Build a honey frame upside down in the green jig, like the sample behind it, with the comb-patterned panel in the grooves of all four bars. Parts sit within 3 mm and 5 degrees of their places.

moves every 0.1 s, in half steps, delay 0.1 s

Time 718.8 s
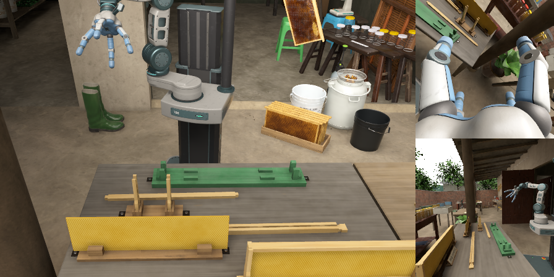C533 R409615569504560420400505499160t500407658i593500658m500593658r407500658e450588667

hold
B500500506
B500500521
B500500540
R502500498 B500500553
B500500554
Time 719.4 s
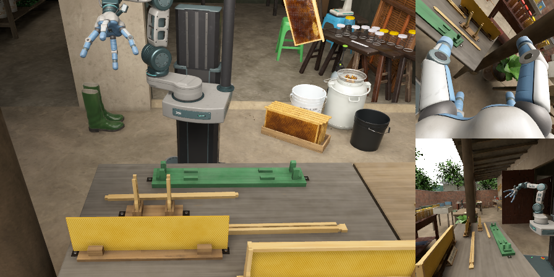C533 R416615563510560420401505491160t500407658i593500658m500593658r407500658e450588665

B500500546
B500500529
B502500511
R498500502 B509500499
R498500500 B521500497
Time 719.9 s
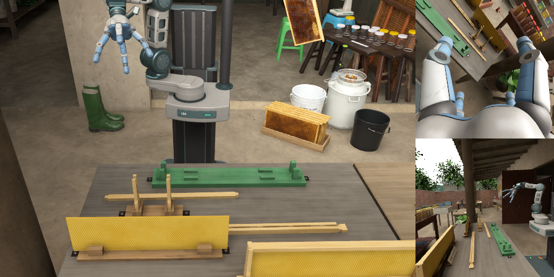C533 R428615555519560422402505479160t500407658i593500658m500593658r407500658e449588658

B534500498
B546500499
B554500500
B559500500
B562500500
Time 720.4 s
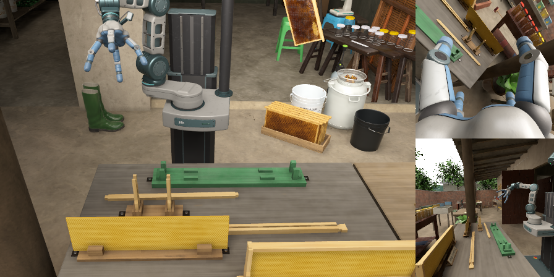C533 R426615532519560422402505480160t500407658i593500658m500593658r407500658e448588640

B561500500
B557500500
B550500500
B540500500
B528500500
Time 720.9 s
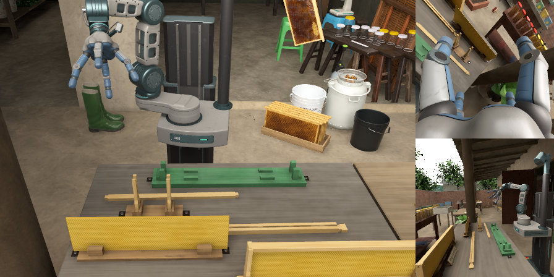C533 R424615501519560422402505480160t500407658i593500658m500593658r407500658e445588608

B516500500
hold
hold
hold
hold
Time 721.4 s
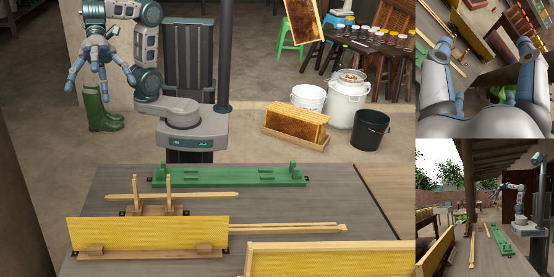C533 R424615496519560422402505480160t500407658i593500658m500593658r407500658e445588600

hold
hold
R508504496t500506500i494500500m500494500r506500500
R518510492502502500500t500512500i488500500m500488500r512500500
R536520485506504498500t500511500i489500500m500489500r511500500
R553528477510506498500t500511499i489500499m500489499r511500499
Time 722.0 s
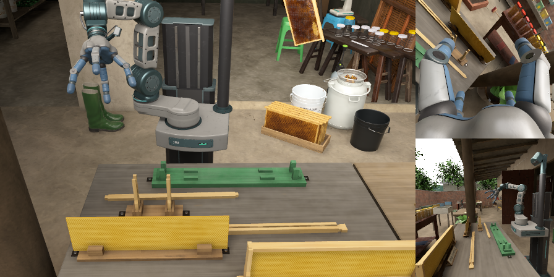C533 R425616495519560422402505480155t500414658i587500658m500587658r413500658e445589601

R575540466516508498500t500511500i489500500m500489500r511500500
R591548458520510498500t500511500i489500500m500489500r511500500
R601556454524514495500t500512500i489500500m500488500r511500500
R605558451528516495500t500511500i489500500m500489500r511500500
R609560451530518495500t500512500i489500500m500489500r511500500e438512413
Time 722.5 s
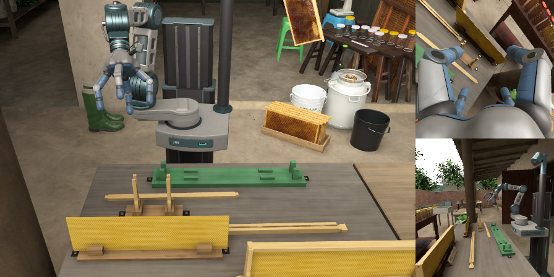C533 R448629485515572432401511491115t500434658i568500658m500568658r432500658e440594598

R611560451530522497500t500512500i489500500m500489500r511500500e451500381
R611560453528524497500t500512500i489500500m500489500r511500500e487486364
R611560449526524497500t500512500i488500500m500488500r512500500e527476363
R611560449522524495500t500512500i488500500m500488500r512500500
R609560451520526496500t500511500i488500500m500488500r512500500
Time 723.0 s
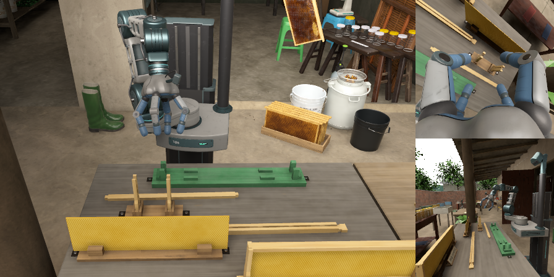C533 R473643475507586449402515511083t500451658i553500658m500553658r447500658e437591572

R609560451516526494500t500506500i488500500m500488500r512500500
R609562451516526492500t500503500i494500500m500494500r506500500
R607562451518524490500t500502499i498500499m500498499r502500499
R607562449520524490500t500501500i498500500m500498500r502500500
R607562449524524491500i498500500m500498500r502500500
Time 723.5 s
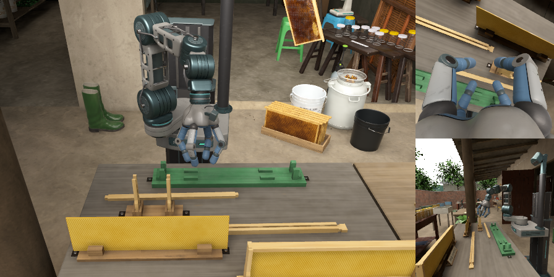C533 R501659463502593464408516536059t500462657i540500658m500540658r460500658e460588544

R607562449526522493500
R607562447526522495500
R605564449524522497500
R601562452522518497500
R593558456520516498500
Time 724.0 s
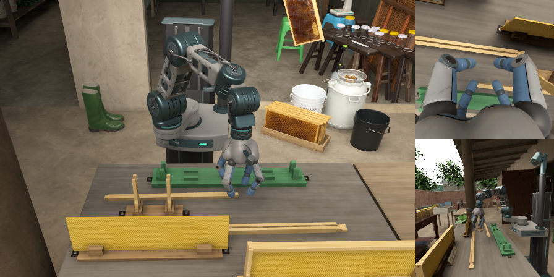C533 R529676451500599486419508558057t500462658i538500658m500538658r462500658e488597517

R575550462514512498500
R559542471510508500500
R541530479506506500500
R530524485
R518516490500502498500
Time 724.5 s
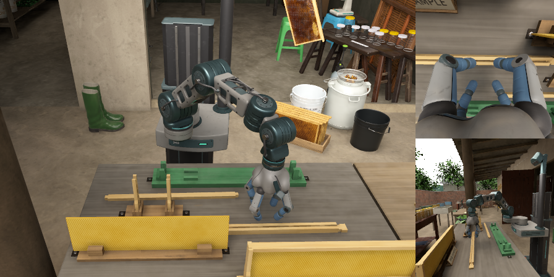C533 R548688443499600500425500567057t500462658i538500658m500538658r462500658e507611501

R510510494500502498500
hold
hold
hold
hold
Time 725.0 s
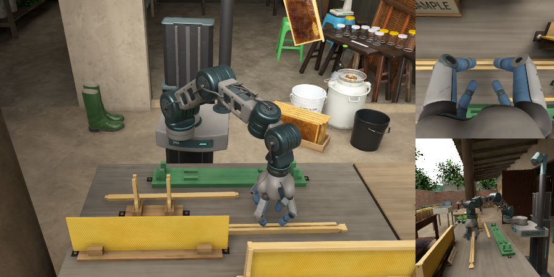C533 R551691441500600500426500568057t500462658i538500658m500538658r462500658e509613499

hold
R500508502
R498520502
R498536500
R496546500e498518490
R498546500
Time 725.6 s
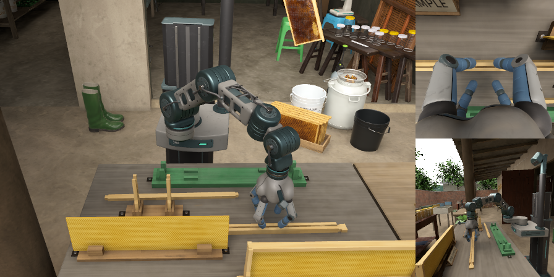C533 R551695441500600500426500568057t500462658i538500658m500538658r462500658e509614498

R498538500
R500526502
R500516500
R498508500
hold
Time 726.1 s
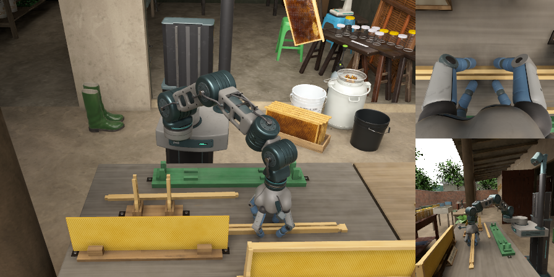C533 R550704441500600500426500568057t500462658i538500658m500538658r462500658e509617497

hold
R500498500t500506500i495500500m500495500r505500500
hold
Rt500506500i494500500m500494500r506500500
Rt500506500i494500500m500495500r505500500
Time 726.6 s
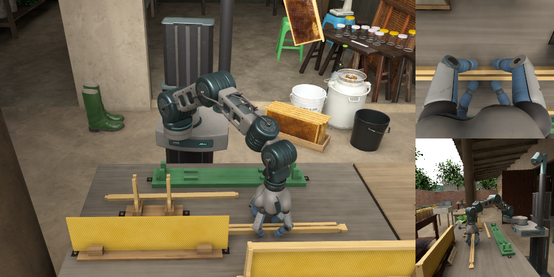C533 R550704441500600500426500568047t500467658i534500658m500534658r466500658e509617497

Rt500506500i495500500m500495500r505500500
Rt500503500i494500500m500494500r506500500
Rt500500499i497500500m500499500r501500500
Rt500508497i490500496m500489496r511500496
Rt500515493i480500490m500479490r521500490
Rt500520491i473500486m500472486r528500486
R500498500m500473486
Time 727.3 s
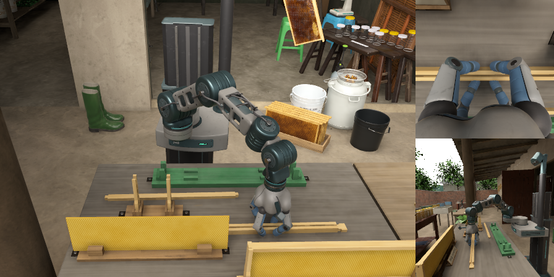C533 R550704441500600500426500568037t500473657i528500657m500529658r471500658e509617497

R500492500
R500484500t500517492
R500474500
R500464500
R500460500
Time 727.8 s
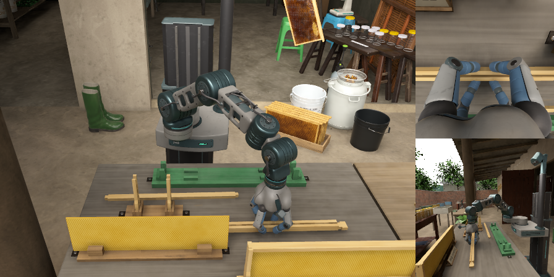C533 R550701441500600500426500568035t500474657i527500657m500528657r472500657e509616497

R500464502
R500476500
R500486500
hold
hold
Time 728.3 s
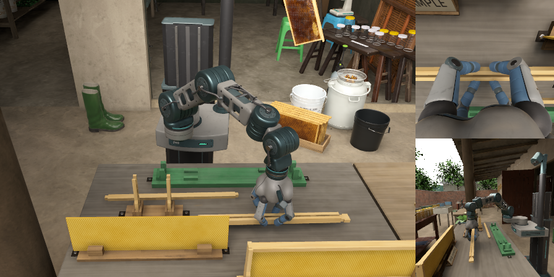C533 R550694441500600500426500568035t500474657i527500657m500528657r472500657e508614499

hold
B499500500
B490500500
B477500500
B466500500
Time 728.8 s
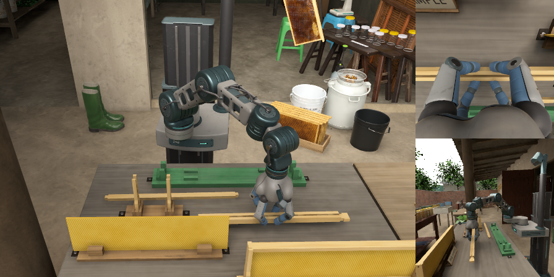C533 R550694444500600500426500568035t500474657i527500657m500528657r472500657e508614500

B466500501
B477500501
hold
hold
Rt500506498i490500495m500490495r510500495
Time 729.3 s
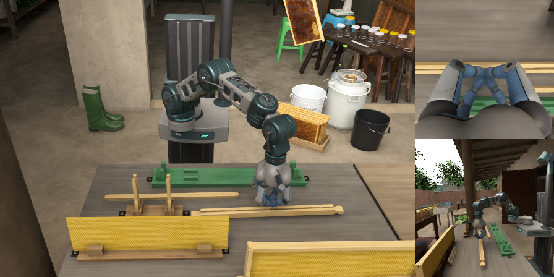C533 R552694456500600500426500567004t500488650i510500649m500511649r490500649e509614513

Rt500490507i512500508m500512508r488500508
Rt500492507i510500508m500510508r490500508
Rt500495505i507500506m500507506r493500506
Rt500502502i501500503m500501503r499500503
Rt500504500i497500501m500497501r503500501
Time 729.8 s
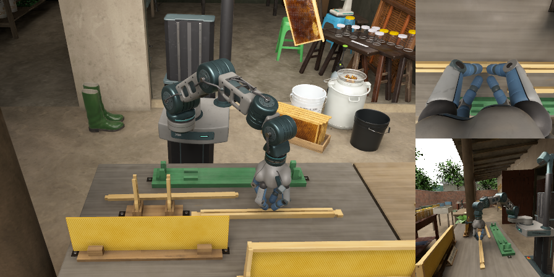C533 R552693456500600500426500567020t500480657i519500657m500520657r481500657e509614513

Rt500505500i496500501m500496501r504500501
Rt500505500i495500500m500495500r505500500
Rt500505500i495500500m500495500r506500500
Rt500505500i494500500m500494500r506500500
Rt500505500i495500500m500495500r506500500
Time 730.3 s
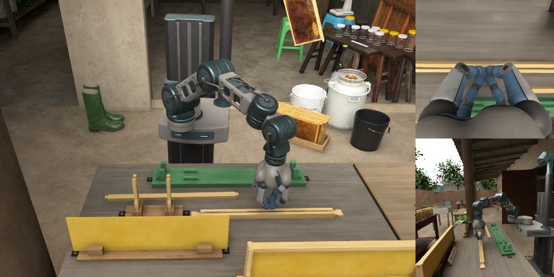C533 R552693456500600500426500567007t500488658i513500658m500514658r487500658e509614513

Rt500506499i494500499m500494499r506500499
Rt500504498i495500498m500495498r505500498
Rt500511494i484500492m500485492r516500491
Rt500517490i475500484m500475485r526500484
Rt500520488i470500480m500471481r530500480
Rt500519488i472500480r529500480
Rt500513490i478500484m500479485r522500484
Rt500493498i500500494m500500494r500500494
Rt500478500i521500499m500521499r477500499
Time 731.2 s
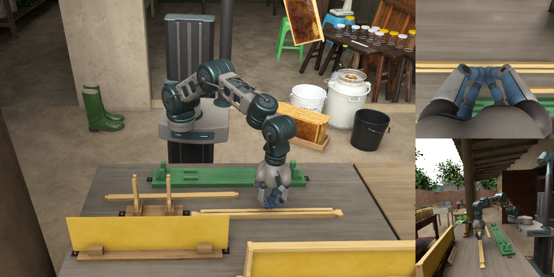C533 R552693456500600500426500567002t500489656i510500657m500510657r490500657e509614513

Rt500474502i527500501m500527501r471500501
Rt500478501i525500502m500525502r475500502
Rm500514501
Rt500496500
Ri502500500r499500500
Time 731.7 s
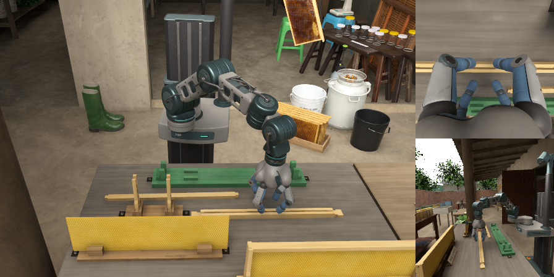C533 R552693456500600500426500567058t500461657i538500657m500538657r462500658e509614513

R500504502
R500510504
R502522506t500501500i499500500m500499500r501500500
R502534506
R500540504500502500500
